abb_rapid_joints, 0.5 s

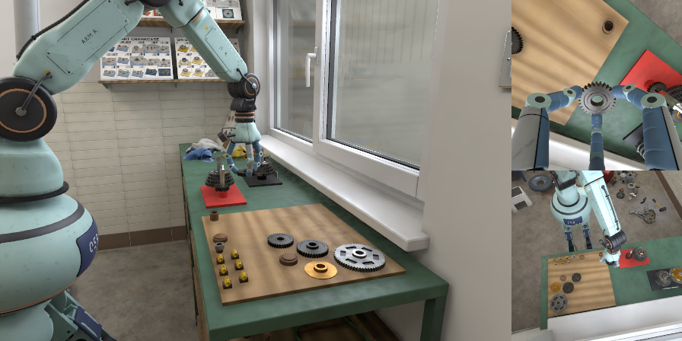R joints -22 34 95 -4 43 -65, 479 203 146, 1 0 -100, 0 100 0, 49, tips 0 -32 146, 29 17 146, -27 16 146. Torso joints 280. Base. Camera 257 -753 403, 25 93 -26, 97 -26 -2
MoveAbsJ [-22.3,34.3,95.2,-4.4,43.3,-64.5], vmax, fine, tool0;
g_MoveTo 48.6;
Set_thumb [0.0,-32.4,146.3];
Set_index [29.0,16.8,146.0];
Set_middle [-26.6,15.6,146.0];
Set_torso [280.0];
Set_base [0.0,0.0,0.0];

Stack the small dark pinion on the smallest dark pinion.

MoveAbsJ [-36.6,37.7,88.4,-5.9,47.9,-50.2], vmax, fine, tool0;
g_MoveTo 33.7;
Set_thumb [0.0,-17.3,141.1];
Set_index [10.6,6.1,138.5];
Set_middle [-9.5,5.1,138.7];
Set_base [-0.1,0.2,0.0];
